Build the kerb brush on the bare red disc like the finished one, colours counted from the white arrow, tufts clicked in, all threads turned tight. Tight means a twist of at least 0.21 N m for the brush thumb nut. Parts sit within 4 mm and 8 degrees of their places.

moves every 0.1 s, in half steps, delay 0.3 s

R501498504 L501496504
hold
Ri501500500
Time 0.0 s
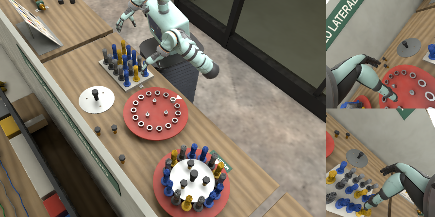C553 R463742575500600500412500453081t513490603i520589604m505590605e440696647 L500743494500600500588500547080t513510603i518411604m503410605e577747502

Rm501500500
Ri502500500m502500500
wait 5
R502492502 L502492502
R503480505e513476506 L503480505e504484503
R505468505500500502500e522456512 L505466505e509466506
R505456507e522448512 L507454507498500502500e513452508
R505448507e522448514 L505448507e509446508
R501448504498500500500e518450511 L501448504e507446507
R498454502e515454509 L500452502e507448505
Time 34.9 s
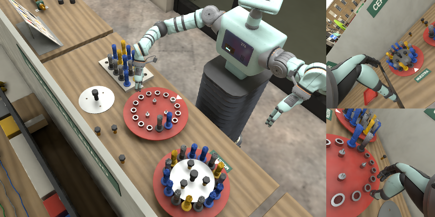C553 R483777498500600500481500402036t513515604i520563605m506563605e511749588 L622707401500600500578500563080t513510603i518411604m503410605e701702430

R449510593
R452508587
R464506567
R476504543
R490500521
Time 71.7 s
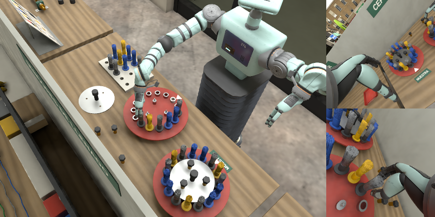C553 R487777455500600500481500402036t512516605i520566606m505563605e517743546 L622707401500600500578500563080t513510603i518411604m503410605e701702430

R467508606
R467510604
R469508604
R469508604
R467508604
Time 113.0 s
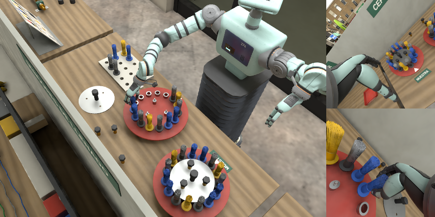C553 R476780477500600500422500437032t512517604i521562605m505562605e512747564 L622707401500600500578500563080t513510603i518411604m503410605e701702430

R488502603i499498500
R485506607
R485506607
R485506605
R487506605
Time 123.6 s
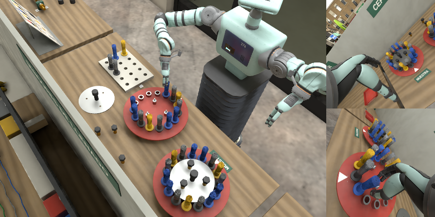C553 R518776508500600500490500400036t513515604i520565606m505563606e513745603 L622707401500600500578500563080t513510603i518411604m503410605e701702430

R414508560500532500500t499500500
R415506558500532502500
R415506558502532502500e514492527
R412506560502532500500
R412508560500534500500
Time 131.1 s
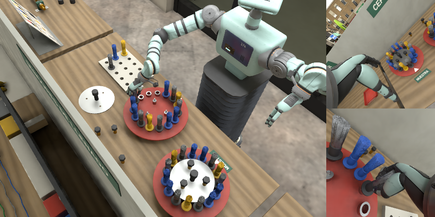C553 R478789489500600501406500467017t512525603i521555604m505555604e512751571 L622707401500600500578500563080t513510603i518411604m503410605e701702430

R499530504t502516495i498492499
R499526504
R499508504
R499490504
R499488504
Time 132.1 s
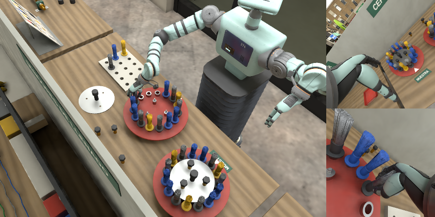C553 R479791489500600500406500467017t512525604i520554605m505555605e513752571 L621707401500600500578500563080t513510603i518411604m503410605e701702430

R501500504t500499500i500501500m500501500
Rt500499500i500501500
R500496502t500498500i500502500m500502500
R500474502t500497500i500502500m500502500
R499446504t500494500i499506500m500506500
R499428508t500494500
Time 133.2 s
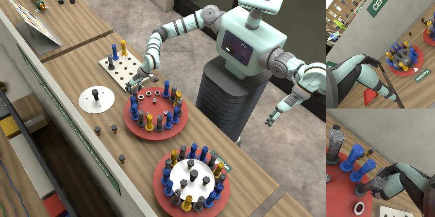C553 R478778490500600500406500467033t512517604i520562606m505562605e510747572 L622707401500600500578500563080t513510603i518411604m503410605e701702430

R459506604
R459506603t501499501
R462506601
R461506603
R461504603500502500500
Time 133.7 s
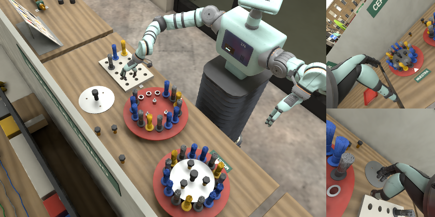C553 R468776514500600500406500467034t512516604i520563606m505563605e510744594 L622707402500600500578500563080t513510603i518411604m503410605e701702430

R461504603
R461506603
R462506601
R462506601
R461506603
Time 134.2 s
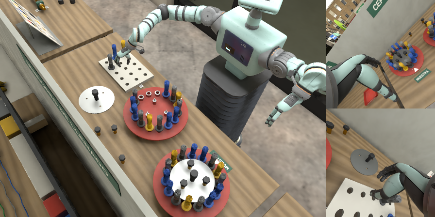C553 R457778542500600500405500468035t513515605i520563606m505563605e516738615 L622707402500600500578500563080t513510603i518411604m503410605e701702430

R461504603
R462504601
R462504599
R466504591
R473502570
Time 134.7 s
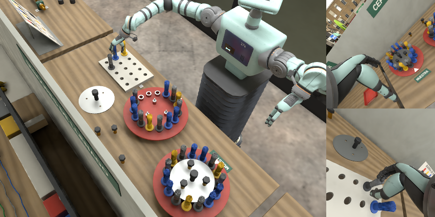C553 R446781570500600500405500468035t513515605i520563606m505563605e523731628 L622707402500600500578500563080t513510603i518411604m503410605e701702430

R484502546
R494498521
R501496506
hold
hold
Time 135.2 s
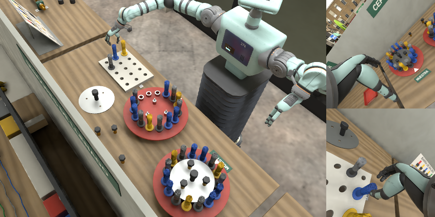C553 R438783592501600500405500468035t513515605i520563606m505563605e525730631 L622707402500600500578500563080t513510603i518411604m503410605e701702430

hold
hold
R502496498
hold
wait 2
R504522501
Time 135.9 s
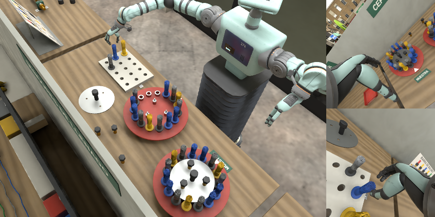C553 R438782592500600500405500468035t513515605i520563606m505563605e525730631 L622707402500600500578500563080t513510603i518411604m503410605e701702430

R506550501
R504570501
R502576500t500504500i500496500m500498500
R502564500t500509500i500491500m500492500
R502542500t500507500i500493500m500493500
R502518500t500507498i499497499m500497499
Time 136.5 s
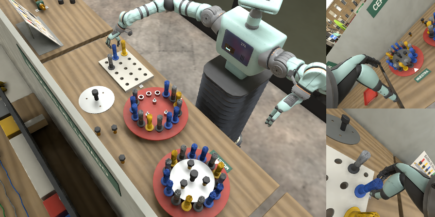C553 R438792592500600500405500468035t513515605i520563606m505563605e525736630 L622707402500600500578500563080t513510603i518411604m503410605e701702430

R504502501t501513496i499494498m500495498
Rt501517494i499492497m500493497
R502492500i499491498m500492498
R500470500t501514496
R502442500t501511497i499492498m500494498
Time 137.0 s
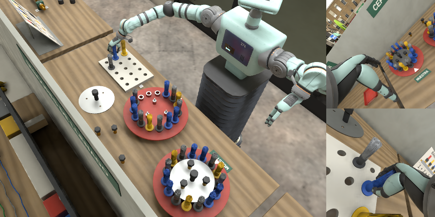C553 R438803591500600500405500468019t513524604i520556605m505556604e526742628 L622707402500600500578500563080t513510603i518411604m503410605e701702430

R504414499500494500500t501510497i499493498
R509398494500488500500t501511497
R525408476500482500500t501513496i499492498m500494498
R543428455500478500500t501515495m500493497
R558456435498474500500t501517494i498491497m500492497
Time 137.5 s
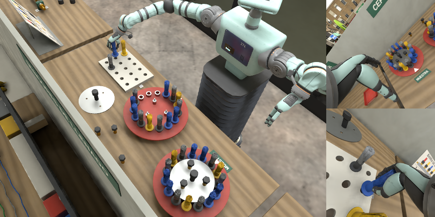C553 R438792591500600500406500466018t513525604i520555605m505555605e526736630 L621707402500600500578500563080t513510603i518411604m503410605e701702430

R569478421498472500500
R574488416498470500500t502518494i498490497m499491497
R574492416498470498500
R574492418500470498500
R575492418500470500500
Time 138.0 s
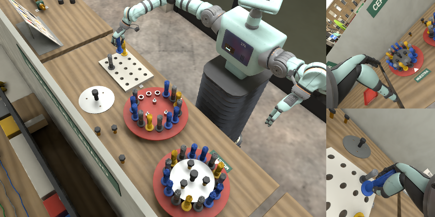C553 R450776577499600500415500447017t513525604i520555605m505555604e528724634 L622707402500600500578500563080t513510603i518411604m503410605e701702430

R576492416498472500500
R574492416498472498500
R574492416498470498500
R574492416498470500500
R574490416498470500500
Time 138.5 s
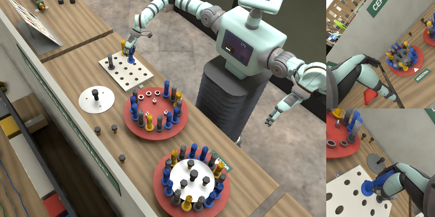C553 R470775555499600501432500426017t513525604i520555605m504555605e526725633 L622707402500600500578500563080t513510603i518411604m503410605e701702430

R574490416498470498500
R574490416498472498500
R574490418498472500500
R571492421498472500500
R568492427500474500500e476534431
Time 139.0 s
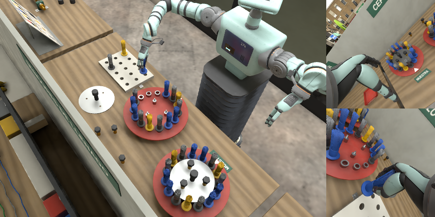C553 R490773531500600500455500411017t513525604i520555605m504555605e520733623 L622707402500600500578500563080t513510603i518411604m503410605e701702430

R553492444500480500500
R533494463498486500500t501515496i499491498m501493497
R517496485t501513497i499492498
Rt501512497i499493498m500494498
hold
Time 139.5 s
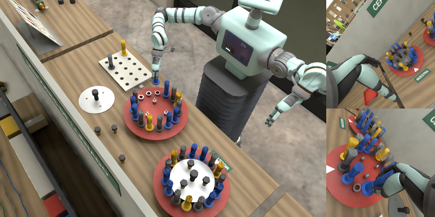C553 R507772511500600500478500402017t513525604i520555605m504555605e513741606 L622707401500600500578500563080t513510603i518411604m503410605e701702430

hold
hold
hold
R500498502
hold
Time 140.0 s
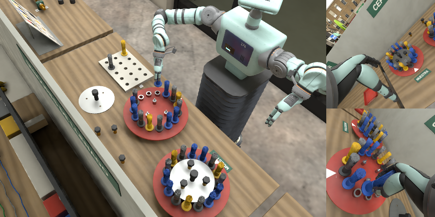C553 R509772509500600500481500402018t513524604i520555605m505555605e512742604 L622707402500600500578500563080t513510603i518411604m503410605e701702430

hold
R501524504
R501550504
R502558502
R502554502
R502544502
R502534502
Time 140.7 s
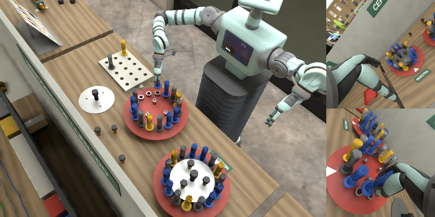C553 R509778509500600500481500402018t513524604i520555605m505555605e513745605 L622707402500600500578500563080t513510603i518411604m503410605e701702430

R502532502
R500532502
R500528502
R502530502t501514496m500494498
R499530504t502517495i499493498
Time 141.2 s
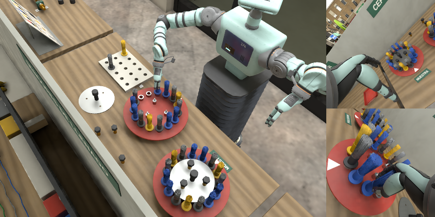C553 R509790509500600500481500402018t513524604i520555605m505555605e517752605 L622707402500600500578500563080t513510603i518411604m503410605e701702430

R499522504t502519494i499492498m501493498
R500506502
R500488502
R500486502m500492497
hold
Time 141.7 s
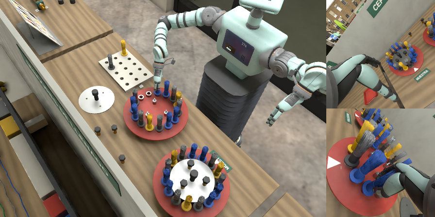C553 R509792509499600499480499402017t512525604i520554605m505555604e517753605 L623707402500600500578501563080t513510603i518411604m503410605e701702430

hold
hold
R502494500t501514496i498493498m500494498e503504496
R502498500t500505499i499498499m500498499e504508499
Rt500499500i500501500m500501500
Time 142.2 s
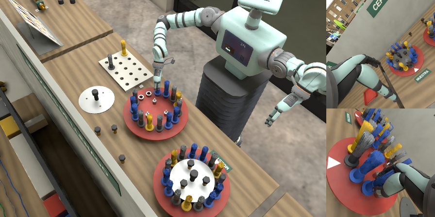C553 R509791509500600500481500402017t513525604i521555605m505555605e517753605 L622707402500600500578500563080t513510603i518411604m503410605e701702430

R502496502i500501500m500502500
R500474502t500499500i500502500m500502500
R500446502t500498500i500502500m500503500
R499428506t500494500i500506500m500505500
R493424517t500492499i500507500m500506500
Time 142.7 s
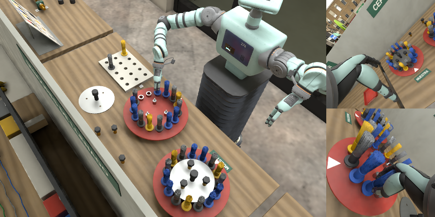C553 R509791509500600499481499402020t513523605i521556605m505556605e517753605 L622707402500600500578500563080t513510603i518411604m503410605e701702430

R479446541t500494500i499506500
R462476564t500497500
R450496587i498494499e526472570
R444506598t500501500i499492499
R444506598i500496500
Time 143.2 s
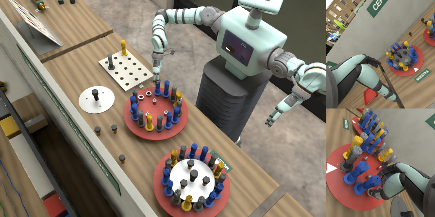C553 R507776512500600499481499402039t512516604i522571606m505563605e514742609 L622707401500600500578500563080t513510603i518411604m503410605e701702430

R443506593
R443508591
R445506592502500500500e531482540
R445504592
R445506594
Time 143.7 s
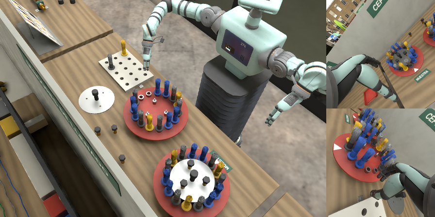C553 R492777537500600499481499402035t512515605i520563605m505563605e523733628 L622706402500600500578501563080t513510603i518411604m503410605e701702430

R444506596
R445506594
R445506594
R445506592
R447506592
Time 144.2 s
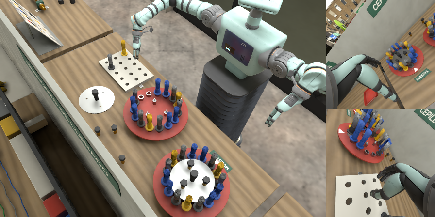C553 R476779562500600499481499402035t512516605i520563605m505563605e530730636 L622707402500600500578500563080t513510603i518411604m503410605e701702430

R447506592
R448508588
R449506582
R463504562
R477504539
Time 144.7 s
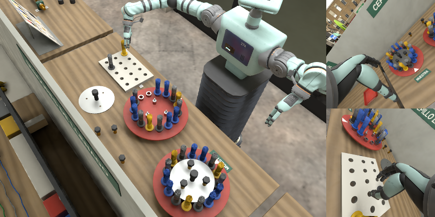C553 R461781588500600499481499402035t512516605i520563605m505563605e530733636 L622707402500600500578500563080t513510603i518411604m503410605e701702430

R491500519
hold
hold
hold
hold
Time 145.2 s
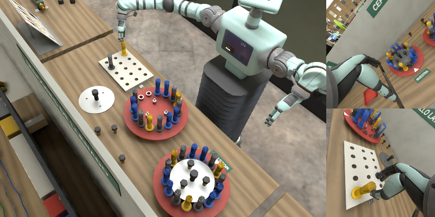C553 R451783603500600499481499402035t512516605i520563605m505563605e525736629 L621707402500600500578500563080t513510603i518411604m503410605e701702430

hold
hold
R502496498
hold
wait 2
R504522503
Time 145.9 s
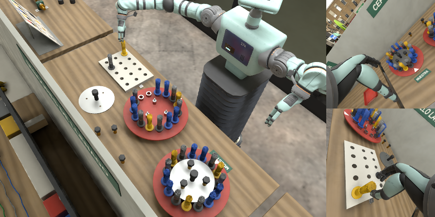C553 R451783602500600500481500402035t512516605i520563605m505563605e525736629 L622707402500600500578500563080t513510603i518411604m503410605e701702430

R504550503
R502570502
R500576500t500503500i500497500m500497500
R502562500t500508500i500491500m500492500
R502542500i500493500
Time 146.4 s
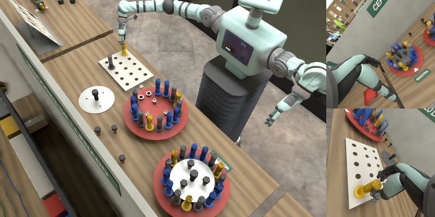C553 R452790603500600500481500402035t512516605i520563605m505563605e525739628 L622707402500600500578500563080t513510603i518411604m503410605e701702430

R502518500t501506499i500497499m500497499
R504502501t501513497i499494498m500494498
Rt502517495i499492498m500493497
R502492500t501512496i499493498m500494498
R502470500t501512496i499492498m500494498
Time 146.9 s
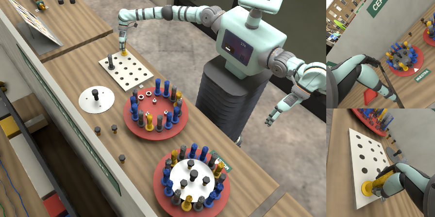C553 R452803603500600500481500402021t513523604i520556605m505556605e524746623 L622707402500600500578500563080t513510603i518411604m503410605e701702430

R502442500
R502414498500496500500
R505398493500492500500t501514496i499492498m500493498
R513406470500488500500t502516495i499491497m500492497e501450518
R522428443500484500500t502517494i499490497
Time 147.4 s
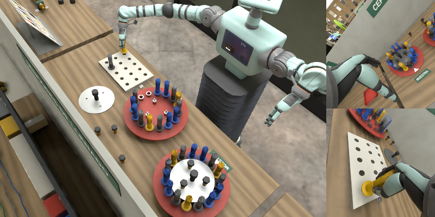C553 R452795603500600500481500402018t513525604i520555605m505555604e525744626 L621707402500600500578500563080t513510603i518411604m503410605e701702430

R529456418498482500500t502518494m499491497
R534478402498482500500
R535490396498482500500
R537492395498480500500
R537492395498480500500
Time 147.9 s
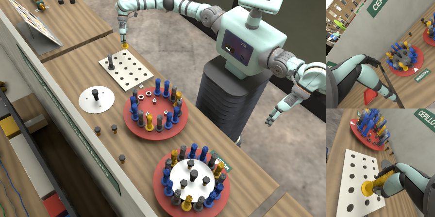C553 R456777588500600500494500400017t513525604i521554605m505555605e525734630 L622707402500600500578500563080t513510603i518411604m503410605e701702430

R537490395498482500500
R537490393498482500500
R537490395498480500500
R535490396498480500500
R537492397498480500500
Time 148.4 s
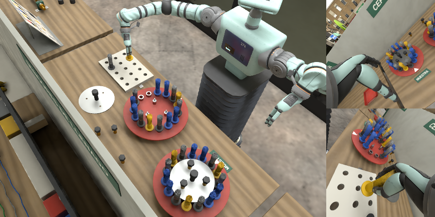C553 R466775560500600501512501401017t512525604i521554605m505555605e521737624 L622707402500600500578500563080t513510603i518411604m503410605e701702430

R537492397500482500500
R537490397500482500500
R536490399498480500500
R536490399498480500500
R534492400498482500500
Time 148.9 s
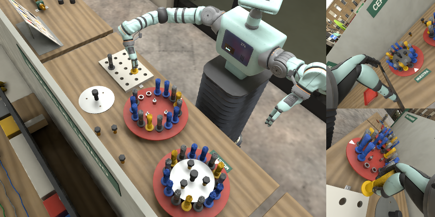C553 R476773528500600501532501405017t512525604i521554605m505555605e512741603 L622707402500600500578500563080t513510603i518411604m503410605e701702430

R533492408498484500500
R526492432500488502500
R518494456500492502500
R509496481498496500500
R502496498
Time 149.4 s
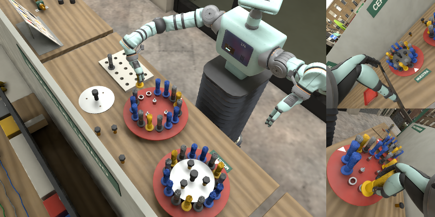C553 R484772503501600501546500411017t512525604i521554605m505555605e508742585 L622707401500600500578500563080t513510603i518411604m503410605e701702430

hold
hold
hold
hold
hold
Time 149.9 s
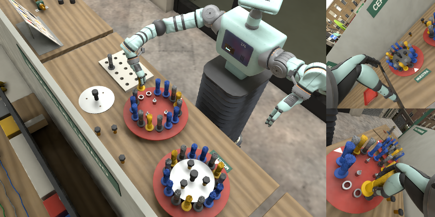C553 R486772499500600500548500413017t512525604i521554605m505555605e508742579 L622707402500600500578500563080t513510603i518411604m503410605e701702430

hold
R501498504
hold
Rm500491496
R500496502
R500510502
R502536500
R502554500
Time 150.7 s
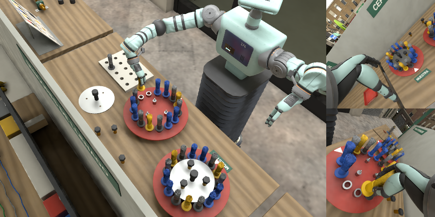C553 R486772500500600500548500412017t512525604i521554605m505555605e508742580 L622707402500600500578500563080t513510603i518411604m503410605e701702430

R502558502
R500550502
R500538502
R501532504
R503532507
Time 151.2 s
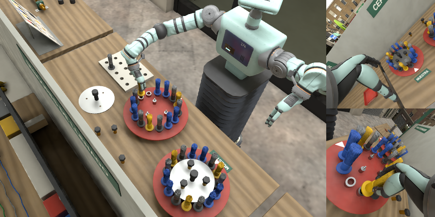C553 R485785499500600500548500413017t512525604i521554605m505555605e511749579 L622707402500600500578500563080t513510603i518411604m503410605e701702430

R501528504
R501526504
R501530504
hold
R499514504t503519494m500493498
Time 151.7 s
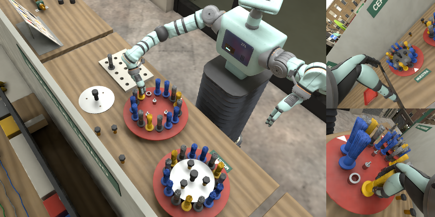C553 R486792500500600499548499412017t512525604i520553604m505555604e512752578 L623707402500600500578501563080t513510603i518411604m503410605e701702430

R499496504
R499486504
hold
R502488502
hold
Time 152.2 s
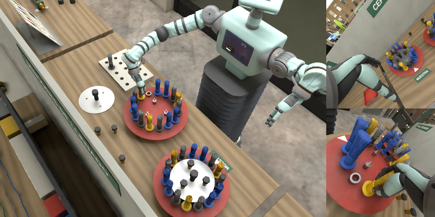C553 R486792500500600500548500412017t512525604i521553605m504555604e512752579 L622707401500600500578500563080t513510603i518411604m503410605e701702430

Rt501517494i498490497m501491496
R502492502t501509498i499495499m500495499
R502496502t501500500i500499500m499500500
R502498502t500499500i500501500m499501500
R502500502t500499500i500502500m500502500
R502488502t500498500i500502500m500502500
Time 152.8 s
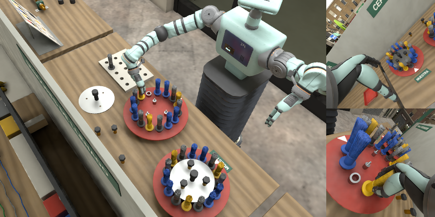C553 R485791500500600500548500413018t513525604i521554605m505555605e512752579 L622707402500600500578500563080t513510603i518411604m503410605e701702430

R502464502t500498500i500503500m500503500
R500436502t500492500i500506500m500506500
R500416502500504500500t500494500i499506500m501505500
R496420511500510500500
R485440528500516500500
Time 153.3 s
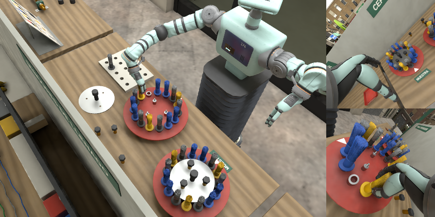C553 R486786500500600500548500412024t513521604i521558605m504559605e511750579 L622707402500600500578500563080t513510603i518411604m503410605e701702430

R467468547500522500500
R452494567500528500500
R443510579500532500500
R440512585500534500500
R440512585500534500500
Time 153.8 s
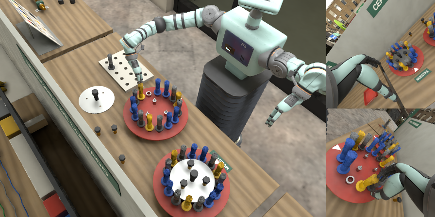C553 R480771507500600500535500406034t513516604i520563605m505563605e508742586 L622707401500600500578500563080t513510603i518411604m503410605e701702430

R441512583500534500500
R441512581500534500500
R441512581500534502500
R441512583500534502500
R441510583502534500500
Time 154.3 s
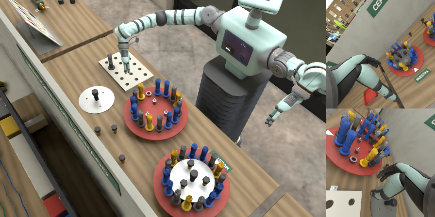C553 R463775529501600500503500400034t513516604i520563605m505563605e511741601 L622707402500600500578500563080t513510603i518411604m503410605e701702430

R441510583502534500500
R441512583500534500500
R443512579500534502500
R446510576502532502500
R454508563502526500500
